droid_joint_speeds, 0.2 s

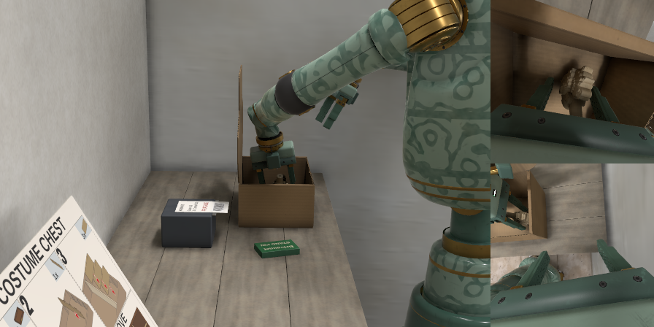R joints 45 49 -49 104 85 -81 22, 511 -219 961, 35 33 -88, 69 -72 0, 85. L joints 63 3 -82 48 97 -79 -169, 508 8 817, -7 -21 -97, -81 -56 18, 64. Torso joints 398. Base. Camera -455 1445 1345, 58 -77 -26, -80 -60 0

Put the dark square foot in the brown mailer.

[0.00, 0.00, 0.00, 0.01, 0.00, 0.00, 0.00, 0.23, 0.16, 0.24, 0.01, 0.57, 0.11, -0.28, 0.43, 0.42, 0.000, 0.000, 0.000, 0.00]
